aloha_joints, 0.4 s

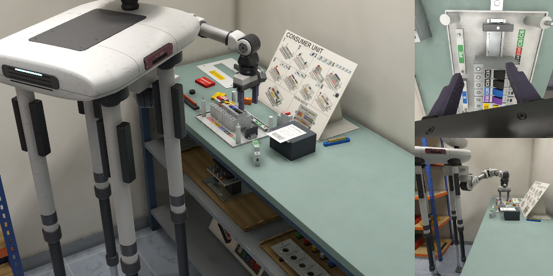R joints -31 108 83 129 71 84 10, 533 -214 112, 0 0 -100, -96 30 0, 61. Torso joints 613. Base. Camera -1208 -1036 1077, 75 43 -50, 48 -87 -3
[-0.548, 1.893, 1.441, 2.250, 1.239, 1.465, 0.166, 0.56, 0.613, 0.000, 0.000, 0.000]

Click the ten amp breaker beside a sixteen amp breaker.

[-0.408, 1.909, 1.475, 2.085, 1.232, 1.477, -0.380, 0.56, 0.612, 0.000, 0.000, 0.000]
